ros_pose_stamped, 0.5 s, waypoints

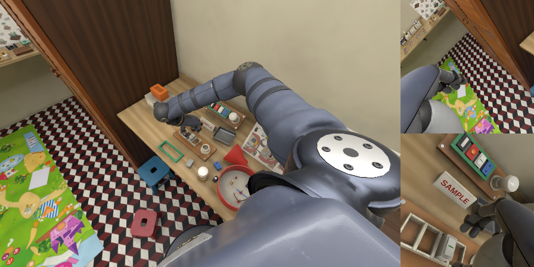R 503 -283 76, -19 -1 -98, 7 -100 0, 41, tips 14 18 124, 24 74 125, 6 75 125, -10 43 57, -22 42 51. L 473 186 515, 0 0 -100, -100 0 0, 96, tips 15 12 123, 21 -106 124, 4 -106 125, -13 -107 122, -28 -104 102. Base. Head -36 54. Camera 110 -43 694, 48 -35 -81, -59 -81 0
right_pose: {position: {x: 0.5026, y: -0.2828, z: 0.0757}, orientation: {x: 0.995, y: 0.034, z: -0.096, w: 0.004}}
right_gripper: {position: 0.0413}
right_thumb: {thumb_x: 0.0137, thumb_y: 0.0183, thumb_z: 0.1241}
right_index: {index_x: 0.0241, index_y: 0.0742, index_z: 0.1249}
right_middle: {middle_x: 0.0058, middle_y: 0.0750, middle_z: 0.1246}
right_ring: {ring_x: -0.0100, ring_y: 0.0429, ring_z: 0.0567}
right_little: {little_x: -0.0222, little_y: 0.0418, little_z: 0.0510}
left_pose: {position: {x: 0.4728, y: 0.1859, z: 0.5154}, orientation: {x: 0.707, y: -0.707, z: 0.000, w: 0.001}}
left_gripper: {position: 0.0960}
left_thumb: {thumb_x: 0.0151, thumb_y: 0.0120, thumb_z: 0.1231}
left_index: {index_x: 0.0211, index_y: -0.1057, index_z: 0.1242}
left_middle: {middle_x: 0.0040, middle_y: -0.1062, middle_z: 0.1253}
left_ring: {ring_x: -0.0125, ring_y: -0.1069, ring_z: 0.1215}
left_little: {little_x: -0.0281, little_y: -0.1044, little_z: 0.1022}
base: {forward: 0.0000, left: 0.0000, turn_left: 0.000}
head: {pan: -0.633, tilt: 0.936}

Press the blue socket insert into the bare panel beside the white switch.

right_pose: {position: {x: 0.4379, y: -0.2882, z: 0.0895}, orientation: {x: 0.957, y: -0.284, z: -0.059, w: -0.014}}
right_gripper: {position: 0.0517}
right_thumb: {thumb_x: 0.0147, thumb_y: 0.0133, thumb_z: 0.1240}
right_index: {index_x: 0.0241, index_y: 0.0802, index_z: 0.1249}
right_middle: {middle_x: 0.0058, middle_y: 0.0800, middle_z: 0.1247}
right_ring: {ring_x: -0.0099, ring_y: 0.0416, ring_z: 0.0636}
right_little: {little_x: -0.0208, little_y: 0.0387, little_z: 0.0597}
left_pose: {position: {x: 0.4725, y: 0.1856, z: 0.5154}, orientation: {x: 0.707, y: -0.707, z: 0.000, w: 0.000}}
base: {forward: -0.0002, left: 0.0000, turn_left: 0.000}
